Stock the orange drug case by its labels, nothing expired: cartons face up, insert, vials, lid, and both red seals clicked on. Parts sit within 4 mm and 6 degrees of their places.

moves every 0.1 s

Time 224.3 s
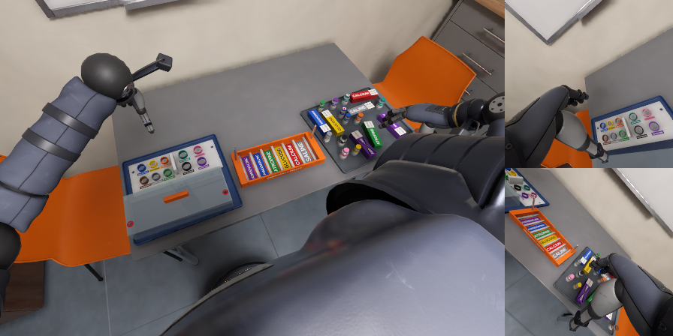C561 R601628344500600500444500583096t515488623i521606624m504606625r487607622l472604602e605598250 L428613353500600500556500417096t515512623i521394624m504394625r487393622l472396602e404581263 E466561

hold
E491497
E467490
E433479
E401469
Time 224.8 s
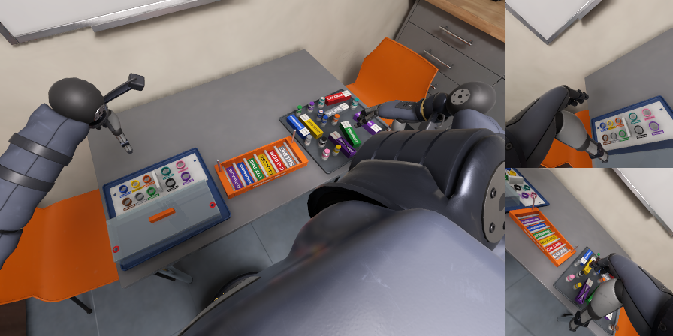C558 R581629358500600500431500572096t515488623i521606624m504606625r487607622l472604602e600599267 L409614338500600500569500428096t515512623i521394624m504394625r487393622l472396602e400582245 E456558

E378462
E371459
E380462
E404470
E440481
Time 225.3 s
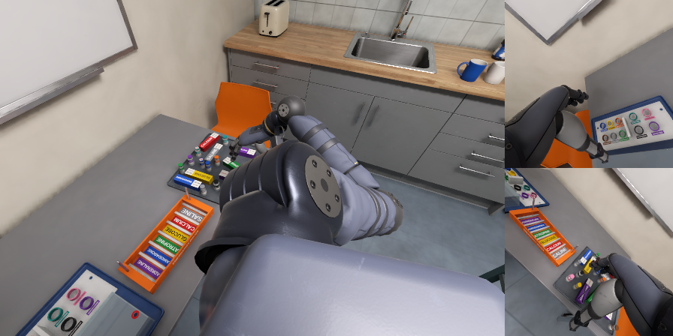C548 R499632379500600500403500522096t515488623i521606624m504606625r487607622l472604602e564603313 L365618268500600500597500478096t515512623i521394624m504394625r487393622l472396602e409586185 E423548

hold
hold
hold
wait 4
R499500500
R495499499500498502500
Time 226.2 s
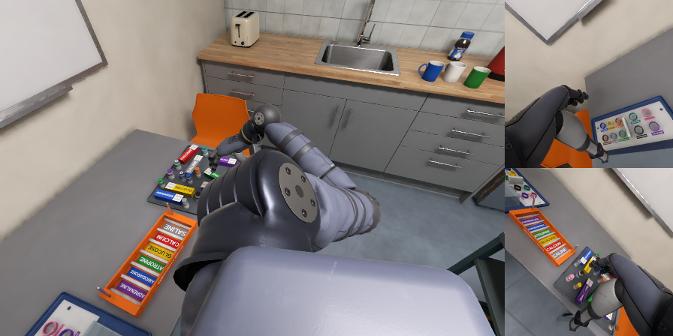C546 R483633378500600500401500512096t515488623i521606624m504606625r487607622l472604602e555603319 L362618254500600500599500488096t515512623i521394624m504394625r487393622l472396602e414587175 E417546

R489498498501496505500
R482498497501495507500e496502503
R476497497502493509500e496501505
R471495496502492511500e493503505
R466493495503491514500e491505505
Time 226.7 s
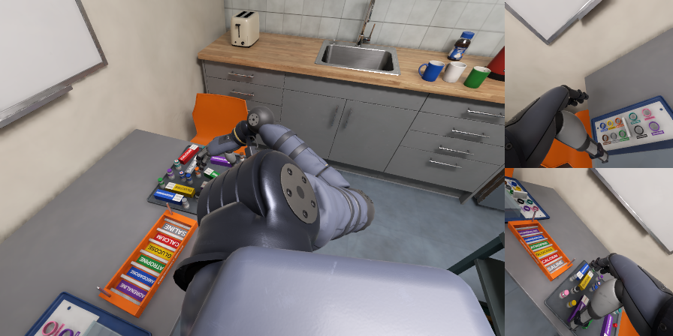C546 R473632377488599502401488502096t515488623i521606624m504606625r487607622l472604602e552605321 L362618254500600500599500488096t515512623i521394624m504394625r487393622l472396602e414587176 E417546

R460490494503490517500e490505506
R457486493504490519500e488505507
R454483493504491521500e486506508
R452480493505492523500e485506509
R451476494505494524500e484506510
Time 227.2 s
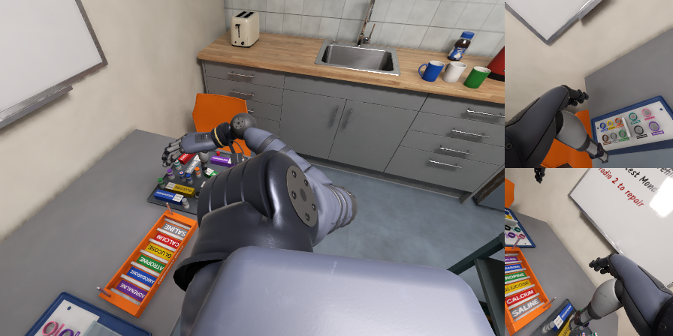C546 R449624373455589503412456484096t515488623i521606624m504606625r487607622l472604602e546608325 L362618254500600500599500488096t515512623i521394624m504394625r487393622l472396602e414587176 E417546

R452473496505496525500e482506510
R452471499504499525500e480506510
R454471502503502524500e479505511
R456471505503505523500e478504512
R458473509502508521500e477503512
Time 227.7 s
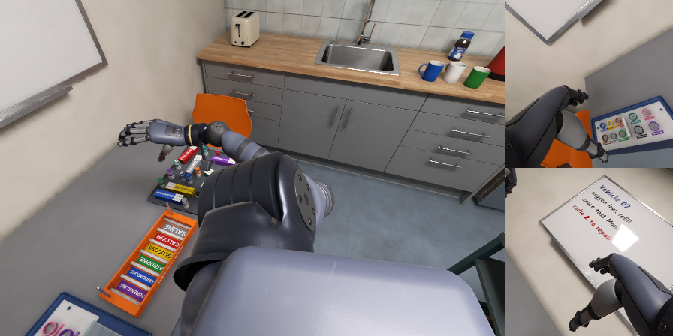C546 R422608373421560508440424477096t515488623i521606624m504606625r487607622l472604602e535610332 L362618254500600500599500488096t515512623i521394624m504394625r487393622l472396602e414587175 E417546

R460477513501511517500e476502512
R462484517500513513500e475501512
R464491520498515508500e475499513
R465500521497517503500e475497513
R467510521497517497500e476496513
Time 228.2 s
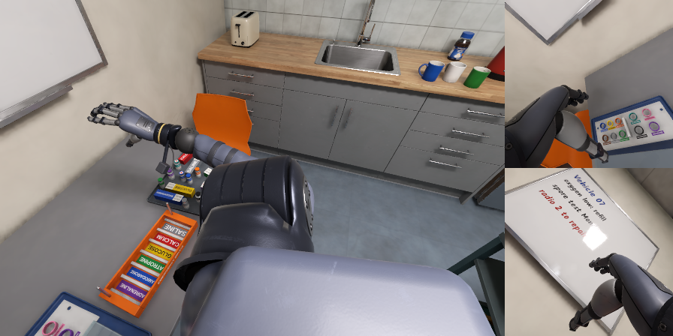C546 R400599383413540528456411489096t515488623i521606624m504606625r487607622l472604602e522609339 L362618254500600500599500488096t515512623i521394624m504394625r487393622l472396602e414587175 E417546

R470521519496516490500e476495513
R474530515496514484500e477493513
R478538510496512479500e477491513
R481549504496509472500e476489513
R488551498497504469500e477488513
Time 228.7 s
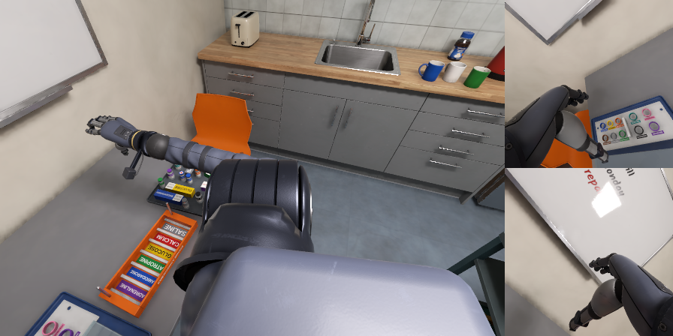C546 R386618392440567545429430510096t515488623i521606624m504606625r487607622l472604602e509605346 L362618254500600500599500488096t515512623i521394624m504394625r487393622l472396602e414587175 E417546

R496551491496499467500e480486513
R504550484496494464500e481485513
R510544482498489464500e482483513
R513532485500484468500e483482513
R511518492501481475500e485480512
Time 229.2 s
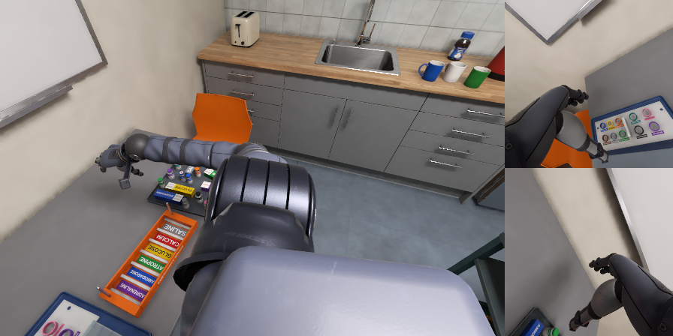C546 R389642385483591538402481502096t515488623i521606624m504606625r487607622l472604602e499597353 L362618254500600500599500488096t515512623i521394624m504394625r487393622l472396602e414587175 E417546

R510508498502479480500e486480511
R510503502502479483500e488480511
R512500502501478485500e490480510
R515499500500477485500e492481509
R519500497498476485500e495482507
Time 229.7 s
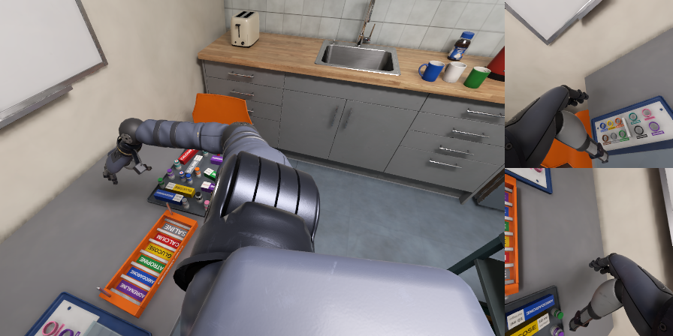C546 R397646385502592539410518460096t515488623i521606624m504606625r487607622l472604602e493586358 L362618254500600500599500488096t515512623i521394624m504394625r487393622l472396602e414587175 E417546

R524500494496476486500e496483507
R526498491494476487500e497483507
R527497490493476488500e498485506
R526494490491476490500e498486505
R525492490490477492500e499487504
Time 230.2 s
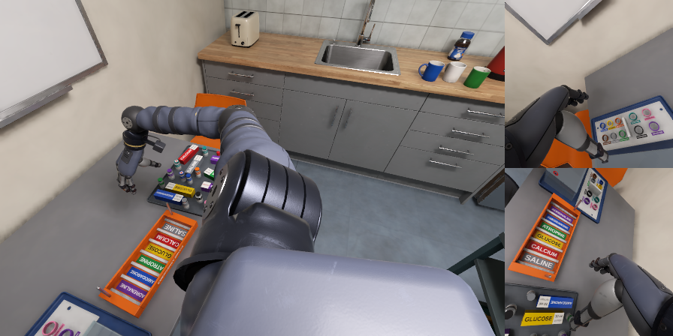C546 R411645380507595530443529423096t515488623i521606624m504606625r487607622l472604602e492577362 L362618254500600500599500488096t515512623i521394624m504394625r487393622l472396602e414587175 E417546

R523490491490479494500e500488504
R521489492490480496500e501489503
R518488492490482498500e500491503
R516488493490484499500e501491502
R514489494490487500500e501492502
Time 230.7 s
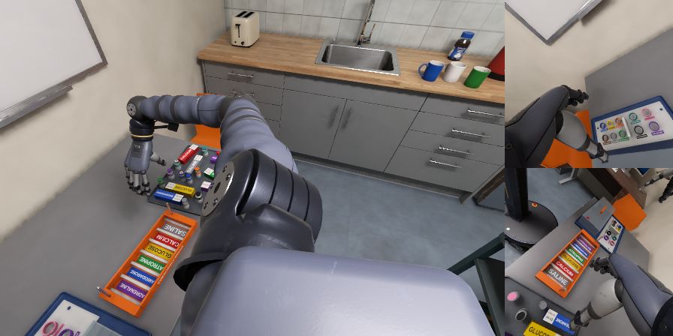C546 R422638375505599515476515404096t515488623i521606624m504606625r487607622l472604602e492571364 L362618254500600500599500488096t515512623i521394624m504394625r487393622l472396602e414587175 E417546

R512490495491489501500e501493502
R511491496493490501500e502495501
R508492497494492501500e501497500
R506494497495494501500e499496501
R505495498496496501500e501497501
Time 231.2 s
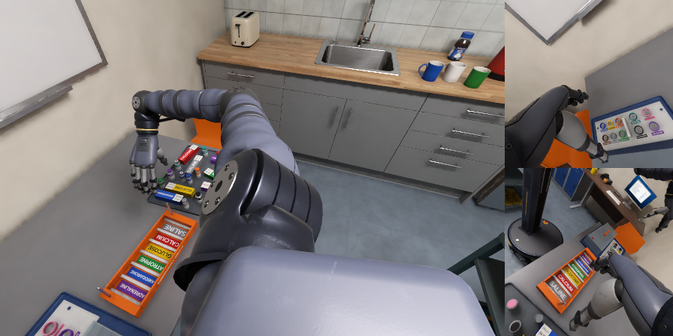C546 R427634373501600503492503400096t515488623i521606624m504606625r487607622l472604602e493568364 L362618254500600500599500488096t515512623i521394624m504394625r487393622l472396602e414587175 E417546

R503496499498497501500
hold
hold
hold
B500500499
B500500495
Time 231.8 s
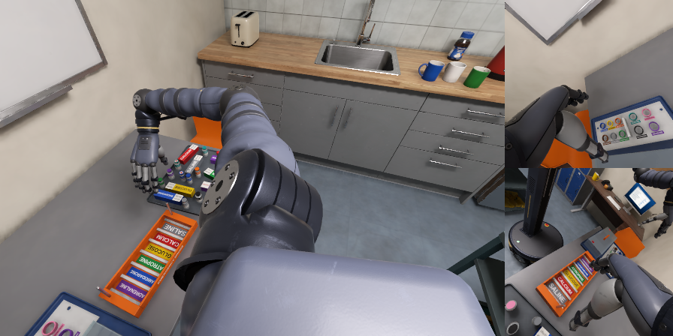C546 R428633372500600500496500400096t515488623i521606624m504606625r487607622l472604602e493568365 L362618254500600500599500488096t515512623i521394624m504394625r487393622l472396602e414587175 E417546

B500500489
B500500481
B500500474
R502500501 B500500467
L501500501 B500500460
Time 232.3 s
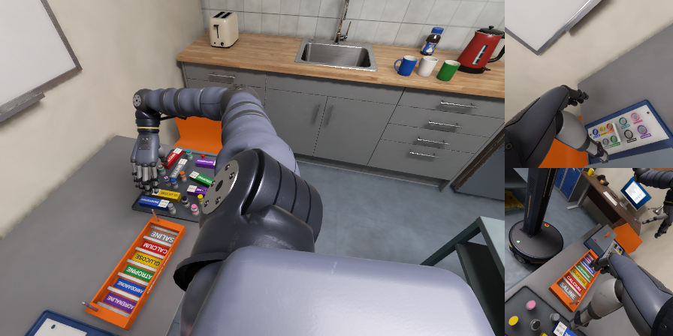C546 R428633372500600500496500400096t515488623i521606624m504606625r487607622l472604602e491568364 L362618254500600500599500488096t515512623i521394624m504394625r487393622l472396602e414587174 E417546

B500500454
B500500449
L500499501 B500500443
R501500501 B500500438
L501499501 B500500433
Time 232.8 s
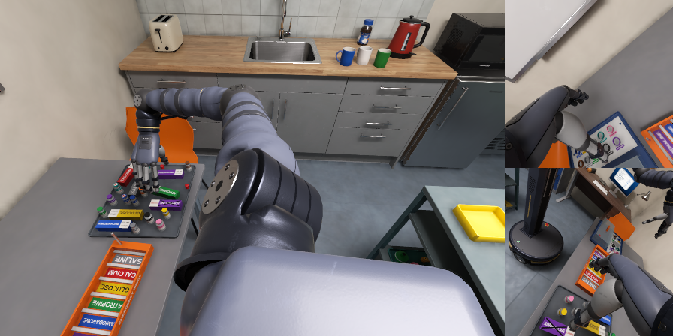C546 R428633372500600500496500400096t515488623i521606624m504606625r487607622l472604602e490568364 L362618254500600500599500488096t515512623i521394624m504394625r487393622l472396602e415587174 E417546

B500500429
B500500425
B500500423
B500500420
B500500418
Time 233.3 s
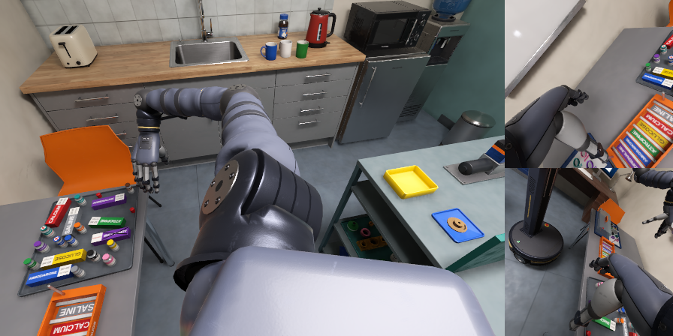C546 R428633372500600500496500400096t515488623i521606624m504606625r487607622l472604602e489568364 L362618254500600500599500488096t515512623i521394624m504394625r487393622l472396602e415587173 E417546

B500500416
R501500500 B500500415
R501500500500501500500 B500500415
B500500416
R501499499500500500500 B500500417
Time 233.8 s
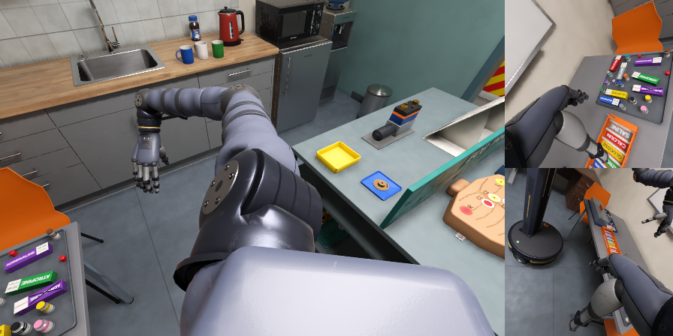C546 R428633373500600500495500400096t515488623i521606624m504606625r487607622l472604602e489568364 L362618254500600500599500488096t515512623i521394624m504394625r487393622l472396602e415587173 E417546

B500500418
B500500421
B500500424
B500500427
B500500431
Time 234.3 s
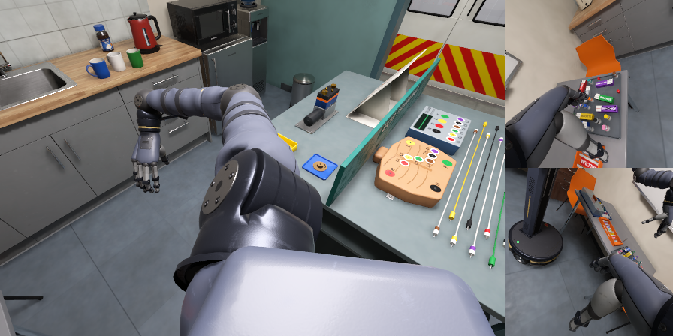C546 R428633372500600500495500400096t515488623i521606624m504606625r487607622l472604602e494568364 L362618254500600500599500488096t515512623i521394624m504394625r487393622l472396602e414587176 E417546

R499499499 B500500436
L500500499 B500500441
B500500447
R500500499 B500500453
B500500458
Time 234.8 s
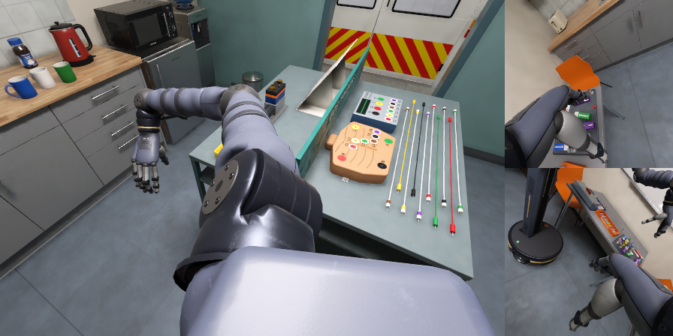C546 R428633372500600500495500400096t515488623i521606624m504606625r487607622l472604602e491568364 L362618254500600500599500488096t515512623i521394624m504394625r487393622l472396602e414587174 E417546

B500500464
R499499499 L500500498 B500500472
B500500479
B500500486
R499500499 B500500492
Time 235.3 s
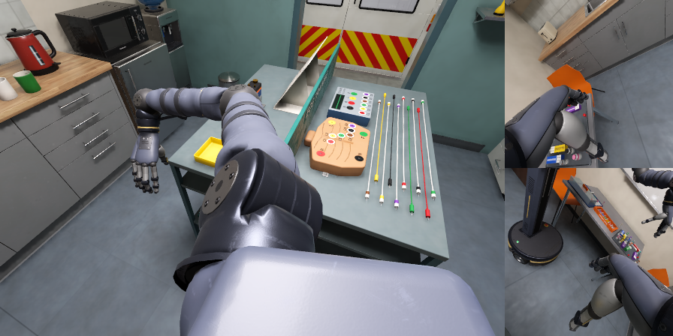C546 R428633372500600500495500400096t515488623i521606624m504606625r487607622l472604602e493568364 L362618254500600500599500488096t515512623i521394624m504394625r487393622l472396602e414587175 E417546

R499500499 B503500498
L500500499 B512500500
B525500501
B537500501
B547500501
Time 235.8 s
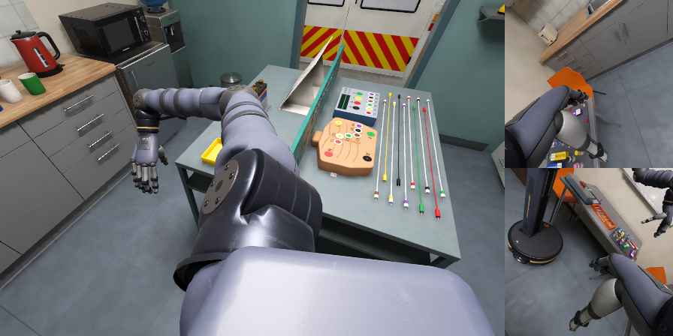C546 R427633372500600500495500400096t515488623i521606624m504606625r487607622l472604602e491568365 L362618254500600500599500488096t515512623i521394624m504394625r487393622l472396602e412587176 E417546

B555500500
B561500500
B564500500
B564500500
B561500500
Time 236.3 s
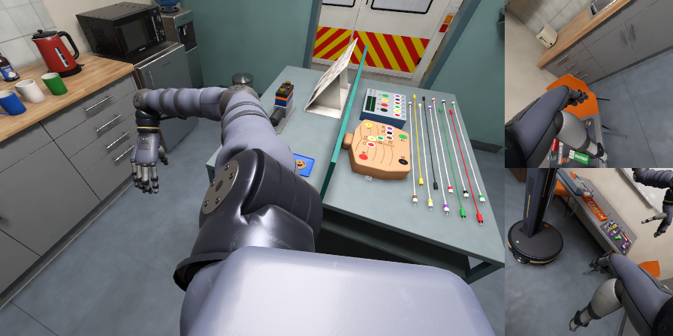C546 R428633372500600500495500400096t515488623i521606624m504606625r487607622l472604602e493568365 L362618253500600500599500488096t515512623i521394624m504394625r487393622l472396602e414587175 E417546

B556500500
B548500500
B539500500
B528500500
B516500500
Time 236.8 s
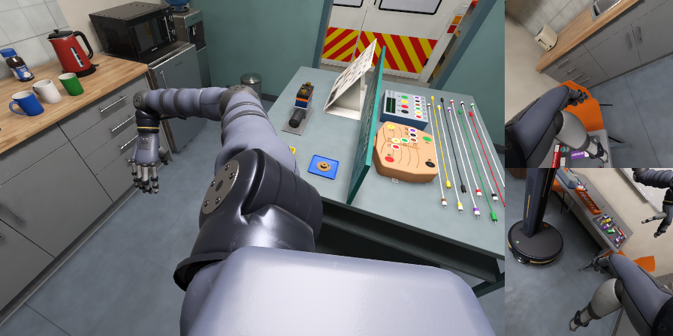C546 R428633372501600500495500400096t515488623i521606624m504606625r487607622l472604602e495568364 L362619253501600500599499488096t515512623i521394624m504394625r487393622l472396602e416587175 E417546

B505500502
B500500507
B499500515
L500499499 B499500523
R497500498500499500500 L497501498 B500500532
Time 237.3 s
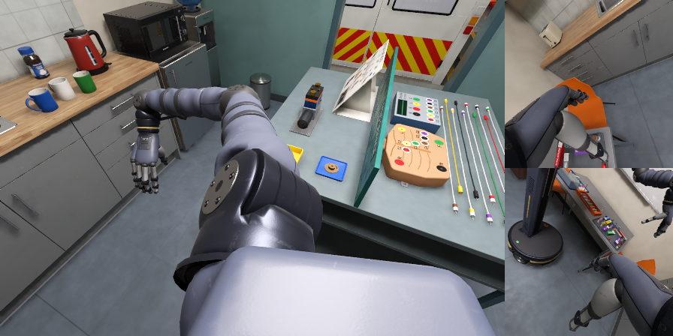C546 R428633372500600500495500400096t515488623i521606624m504606625r487607622l472604602e494568365 L362618253500600500599500488096t515512623i521394624m504394625r487393622l472396602e412587176 E417546

B500500539
B500500547
R500499499 B500500553
L501499498 B500500559
B500500564
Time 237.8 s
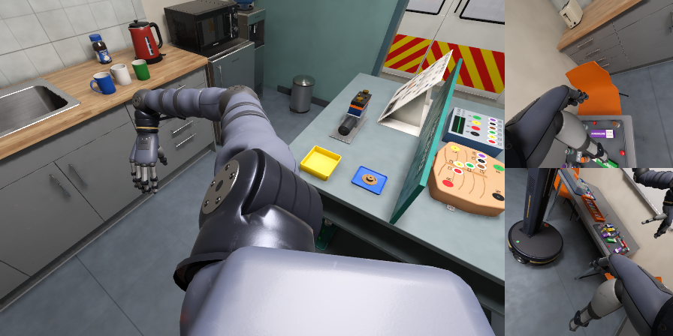C546 R427633372500600500496500400096t515488623i521606624m504606625r487607622l472604602e496568365 L362618253500600500599500488096t515512623i521394624m504394625r487393622l472396602e412587177 E417546

B500500570
R499500499 B500500574
B500500578
B500500580
B500500582
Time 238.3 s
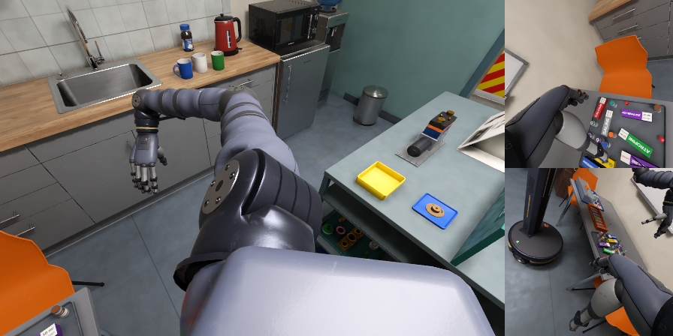C546 R427633372500600500496500400096t515488623i521606624m504606625r487607622l472604602e497568365 L362618253500600500599500488096t515512623i521394624m504394625r487393622l472396602e412587178 E417546

B500500583
B500500584
B500500583
B500500581
B500500579
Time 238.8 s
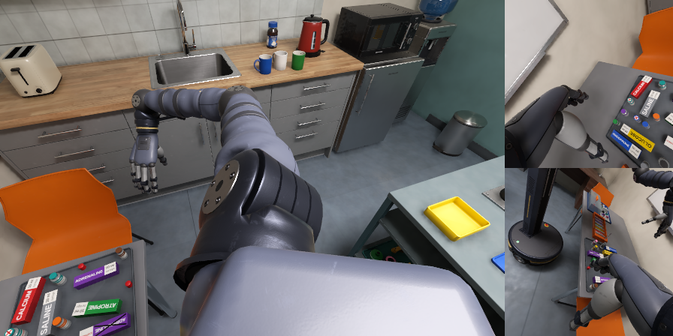C546 R427633372500600500496500400096t515488623i521606624m504606625r487607622l472604602e497568365 L362618253500600500599500488096t515512623i521394624m504394625r487393622l472396602e412587178 E417546

B500500576
B500500572
B500500567
B500500562
R501500500 B500500556
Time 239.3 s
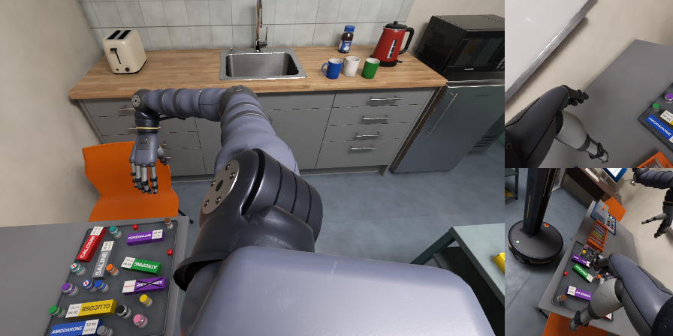C546 R427633372500600500496500400096t515488623i521606624m504606625r487607622l472604602e496568365 L362618253500600500599500488096t515512623i521394624m504394625r487393622l472396602e413587177 E417546

B500500550
B500500543
R501500501 L501500501 B500500535
B500500527
B500500519
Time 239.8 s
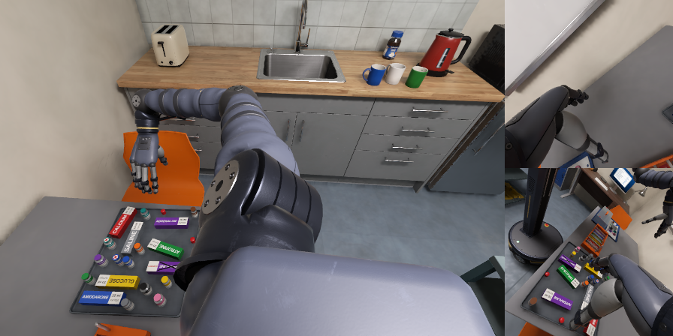C546 R427633372500600500496500400096t515488623i521606624m504606625r487607622l472604602e494568365 L362618253500600500599500488096t515512623i521394624m504394625r487393622l472396602e413587176 E417546

B500500511
R502500501 L501499501
hold
hold
L500500500
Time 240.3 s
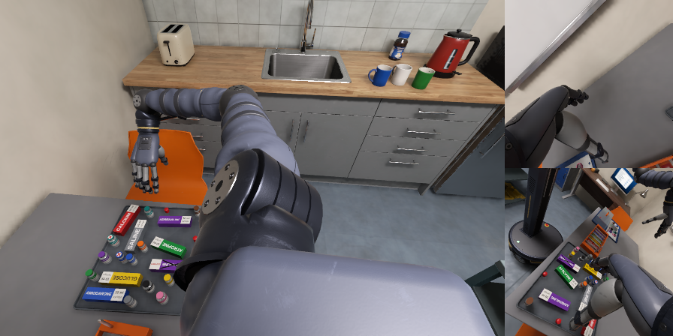C546 R428633372500600500496500400096t515488623i521606624m504606625r487607622l472604602e493568364 L362618253500600500599500488096t515512623i521394624m504394625r487393622l472396602e414587175 E417546

hold
hold
L500500500
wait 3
R500501500 L500501500
R500504500e500505500 L500505500e500505500
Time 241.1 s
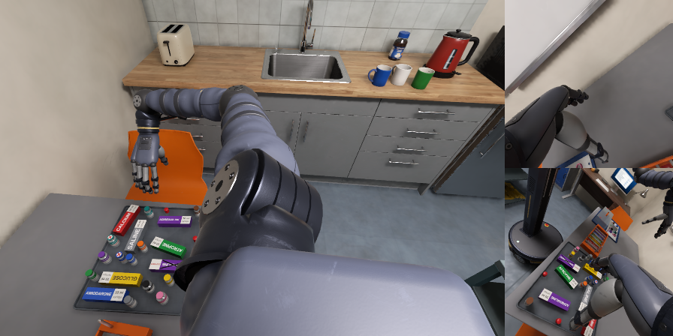C546 R428633372500600500496500400096t515488623i521606624m504606625r487607622l472604602e493568365 L362618254500600500599500488096t515512623i521394624m504394625r487393622l472396602e414587176 E417546

R500511500e500511500 L500511499e500511500
R500517500e500517500 L500517499e500517500
R500522500e500521500 L500522500e501521500
R500525499e499523500 L500525500e501523500
R500524499e499522500 L500524500e501522500
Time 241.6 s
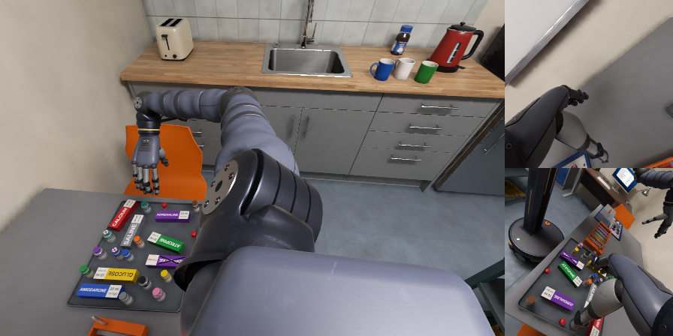C546 R428635372500600500496500400096t515488623i521606624m504606625r487607622l472604602e493568364 L362620253500600500599500488096t515512623i521394624m504394625r487393622l472396602e414586175 E417546

R500520500e500520500 L500520500e500520500
R500519500e500520500 L501519500e500520500
R500520500e500520500 L501520500e500520500
R500520500e500520500 L500521499e500520500
R500518500e501519500 L500519499e500520500
